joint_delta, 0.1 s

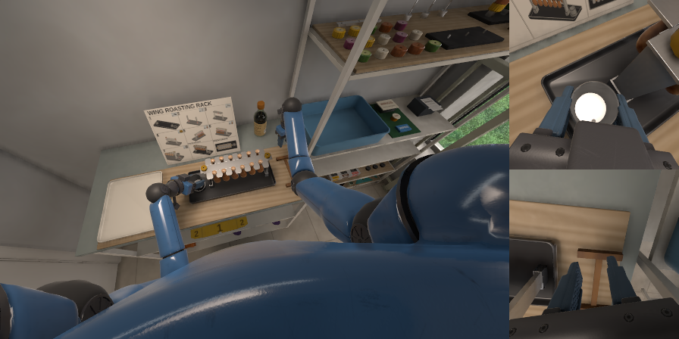R joints 9 31 79 0 -110 155, 602 -297 133, 0 0 -100, 27 -96 0, 36. L joints 9 -4 107 31 -75 -49, 519 170 84, 51 -43 -74, -64 -77 0, 57. Torso joints 765. Base. Head -14 60. Camera 96 -15 824, 48 -12 -87, -24 -97 0

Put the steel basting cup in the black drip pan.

L501500495501503497495 B500500500
